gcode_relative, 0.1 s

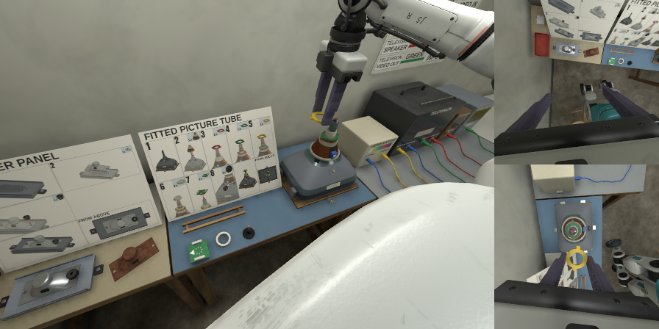R 410 -499 312, 0 0 -100, -89 46 0, 51. L 364 242 545, 0 0 -100, 0 -100 0, 128. Base. Head -36 46. Camera 135 -47 616, 56 -41 -72, -58 -81 0

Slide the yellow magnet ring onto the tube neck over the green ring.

T1 G91 G1 X-2.2 Y-17.5 Z-1.1 A0.2 B0.0 C3.3 S40.9
